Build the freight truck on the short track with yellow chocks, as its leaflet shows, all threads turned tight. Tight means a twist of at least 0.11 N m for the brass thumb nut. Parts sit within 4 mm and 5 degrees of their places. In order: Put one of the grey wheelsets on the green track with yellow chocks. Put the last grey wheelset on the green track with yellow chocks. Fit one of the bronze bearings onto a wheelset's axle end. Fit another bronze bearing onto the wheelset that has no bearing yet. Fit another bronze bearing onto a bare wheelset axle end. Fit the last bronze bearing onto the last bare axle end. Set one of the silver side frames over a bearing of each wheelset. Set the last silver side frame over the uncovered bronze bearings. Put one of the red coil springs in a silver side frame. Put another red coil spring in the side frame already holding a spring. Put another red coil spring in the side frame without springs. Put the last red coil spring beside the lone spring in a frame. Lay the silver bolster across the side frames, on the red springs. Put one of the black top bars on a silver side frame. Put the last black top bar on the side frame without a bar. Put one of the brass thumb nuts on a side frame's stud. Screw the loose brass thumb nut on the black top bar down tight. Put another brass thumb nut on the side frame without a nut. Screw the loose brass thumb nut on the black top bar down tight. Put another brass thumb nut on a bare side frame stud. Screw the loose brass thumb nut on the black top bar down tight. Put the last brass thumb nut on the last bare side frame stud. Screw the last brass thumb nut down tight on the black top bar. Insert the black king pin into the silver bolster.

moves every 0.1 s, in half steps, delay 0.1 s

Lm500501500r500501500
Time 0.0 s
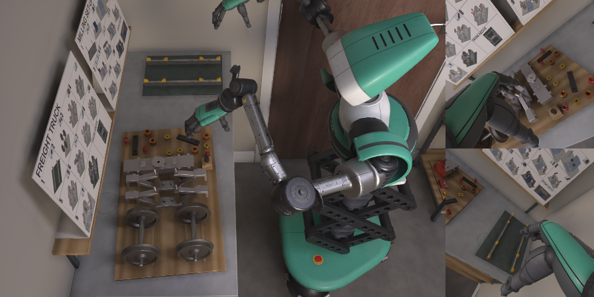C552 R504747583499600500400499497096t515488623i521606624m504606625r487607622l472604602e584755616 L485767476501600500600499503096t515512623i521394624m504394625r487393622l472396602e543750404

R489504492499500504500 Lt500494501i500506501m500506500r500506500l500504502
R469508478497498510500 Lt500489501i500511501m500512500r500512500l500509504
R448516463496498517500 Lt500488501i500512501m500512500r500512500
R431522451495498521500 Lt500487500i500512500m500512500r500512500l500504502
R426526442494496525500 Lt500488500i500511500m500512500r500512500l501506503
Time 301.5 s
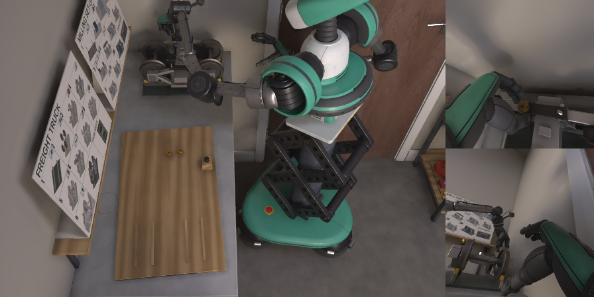C552 R530802610402515488483404524096t515488623i521606624m504606625r487607622l472604602e661800600 L444788622500600500559500419030t515476624i523431625m506431625r490461563l478460557e481767525

L474500502r500499502l500500502
L471500506t500494499l501500501
L474500516t500492499
L487500525500500500500t501491499r500500501l501501501
L498500530t503491499
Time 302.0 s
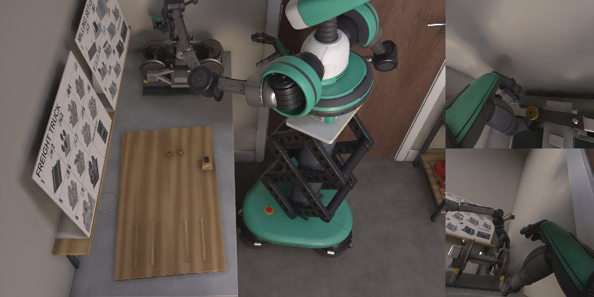C552 R529802610402515488483404524096t515488623i521606624m504606625r487607622l472604602e661800600 L438788624501600500559499419032t513478624i523431625m506431625r490460565l479460559e482764529

L512498528
L524498522t505496500
L530500509t505501501
L530502496t504503501
L520500482t502505501e490510476
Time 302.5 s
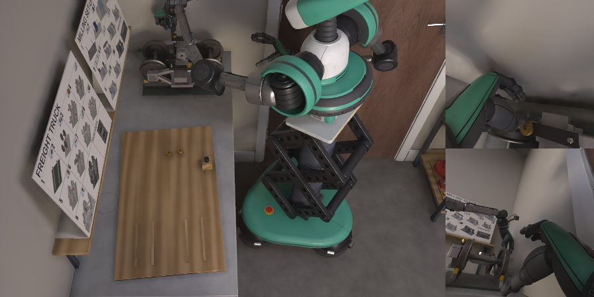C552 R530802611402514488483404524096t515488623i521606624m504606625r487607622l472604602e661800600 L443788629500600500559500419023t517469624i523431625m506431625r490460566l479461560e483764532

L513500475t500506501e489508470
L500500473t498506501
L488502472t496507501
L478502479t494505500
L469502488t492503500
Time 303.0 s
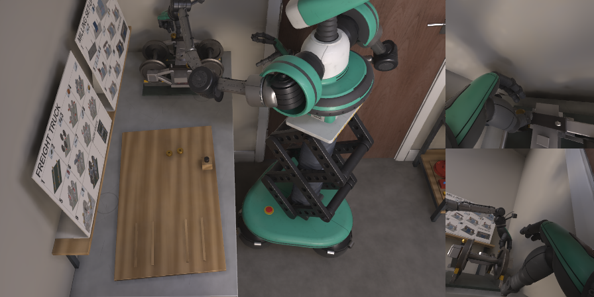C552 R530802611402514488483404524096t515488623i521606624m504606625r487607622l472604602e661800600 L444788623500600500559500419031t521477625i523431625m506431625r490460566l479461560e481766526

L467502501t492499499
L472500515t493494499
L484498526t497492499
L498498530t500491499
L513498526t503492499
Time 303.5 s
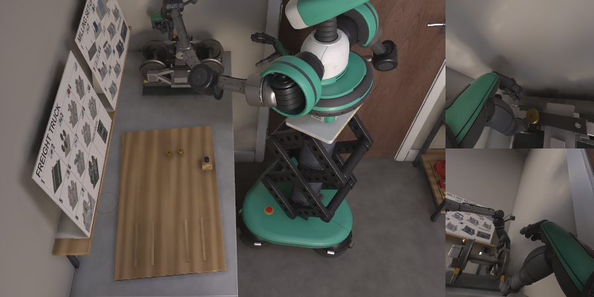C552 R529802610402515488483404524096t515488623i521606624m504606625r487607622l472604602e661800600 L438789625501600500559499419032t509478624i523431625m506431625r490460566l479461560e482762531

L522500521t505495500
L529500508t507499500
L531500498t507502501
L523502485t506506502
L513502475t504508502
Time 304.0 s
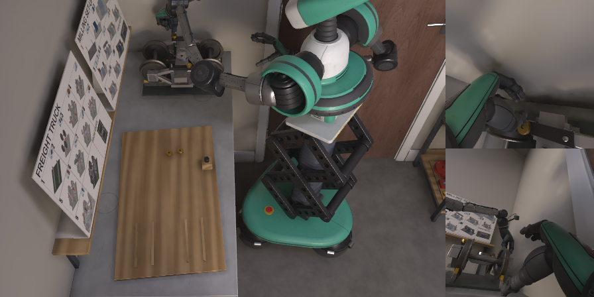C552 R530802611402515488483404524096t515488623i521606624m504606625r487607622l472604602e661800600 L444789628500600500559500419021t515467623i523431625m506431625r490460566l479461560e483765530

L501500471t501509502
L489500470t498508501
L478500479t495507501
L469500488t493504500
L469500502t492499500
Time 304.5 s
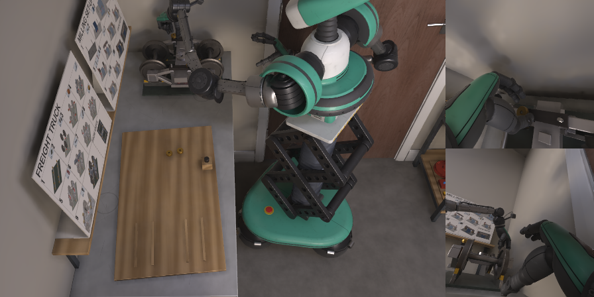C552 R530802610402514488483404524096t515488623i521606624m504606625r487607622l472604602e661800600 L444789623500600500559500419033t521480625i523431625m506431625r490460566l479461560e481766526

L472500515t493494499
L485500524t496491499
L499500529t500490499
L512498528t503491499
L523496523t506492499
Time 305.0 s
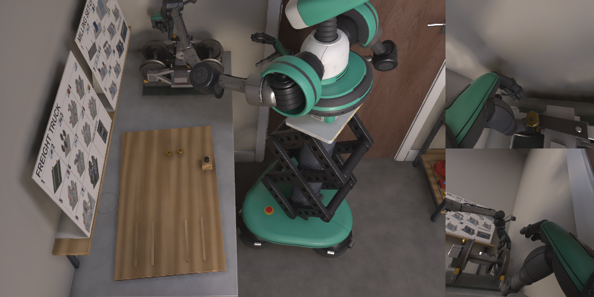C552 R529802610402515488483404524096t515488623i521606624m504606625r487607622l472604602e661800600 L438789626501600499559499419032t507478624i523431625m506431625r490460566l479461560e483763532

L531498512t509495500
L534500500t509500501
L526502484t508505502
L514502473t504508502
L499502470t501509502e486506471
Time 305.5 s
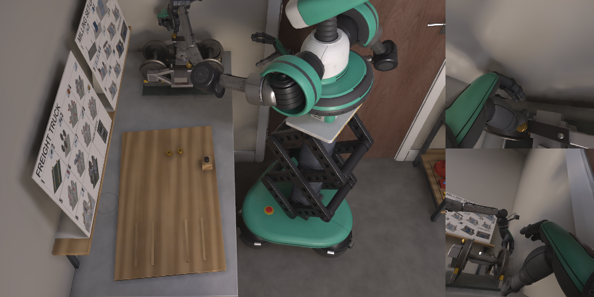C552 R530802611402514488483404524096t515488623i521606624m504606625r487607622l472604602e661800600 L445789627500600500559500419021t519467623i523431625m506431625r490460566l479461560e482766529

L488502472t498510502
L478500479t495508501
L471500489t493505500
L470500501t492500500
L474500513t492495499
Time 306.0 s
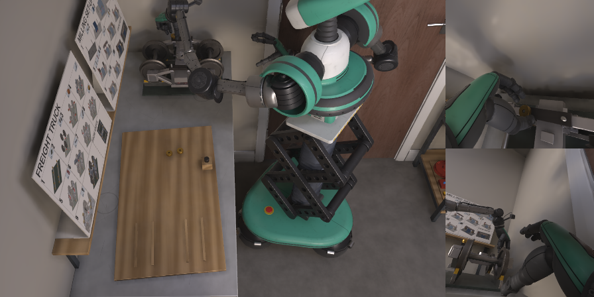C552 R530802610402514488483404524096t515488623i521606624m504606625r487607622l472604602e661800600 L441789622500600500559499419038t519484625i523431625m506431625r490460566l479461560e481765526

L484500526t495491499
L496498529t498490499
L512498528t502490499
L523498523t506491499
L531498512t509493500
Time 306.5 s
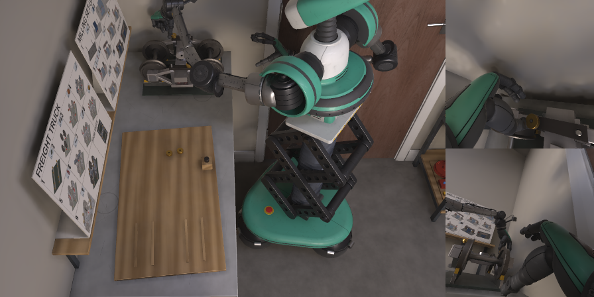C552 R529802610402515488483404524096t515488623i521606624m504606625r487607622l472604602e661800600 L439789628500600499559499419029t506475623i523431625m506431625r490460566l479461560e483763532

L533498501t511499501
L526500487t509505502
L516502474t506509502
L502502470t502510502
L488502469t498511501
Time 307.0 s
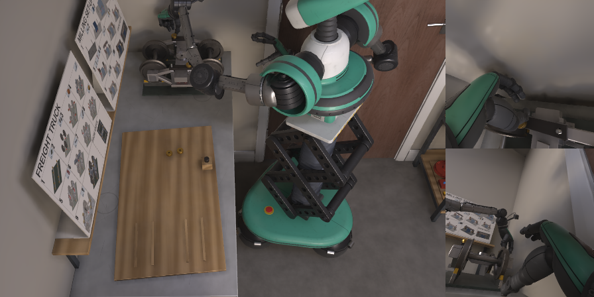C552 R530802611402514488483404524096t515488623i521606624m504606625r487607622l472604602e661800600 L445789626500600500559500419022t521468623i523431625m506431625r490460566l479461560e482766527

L473500476t495509501
L465500480t493507501
L482498470t492501500
L511498461t493496499
L528500471t498495499
